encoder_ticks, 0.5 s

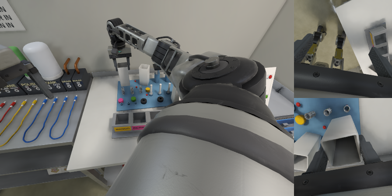R joints 61 54 -40 52 -119 99 -141, 495 -528 165, -1 0 -100, 76 65 -1, 55. L joints 117 0 -98 80 -62 87 -102, 396 -78 335, 0 0 -100, 0 -100 0, 110. Torso joints 465. Base. Head -61 46. Camera 80 -71 540, 34 -61 -72, -87 -49 0
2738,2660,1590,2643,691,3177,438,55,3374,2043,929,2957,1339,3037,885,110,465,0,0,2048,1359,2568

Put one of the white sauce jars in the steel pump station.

2686,2791,1546,3034,877,3262,766,45,3373,2043,929,2959,1338,3035,886,110,466,0,0,2048,1359,2568
